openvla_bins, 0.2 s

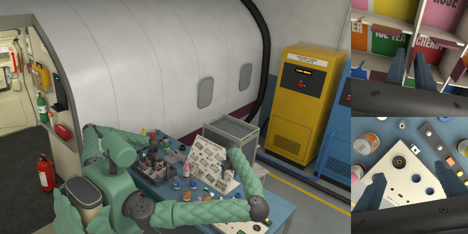R 348 385 1909, -3 89 46, 96 -9 25, 76. L -171 383 2291, -3 89 45, 71 34 -62, 16. Base. Camera 1447, 3 -89 -46

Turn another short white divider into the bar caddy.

128 128 128 128 128 128 176 128 127 128 128 128 128 44 128 128 128
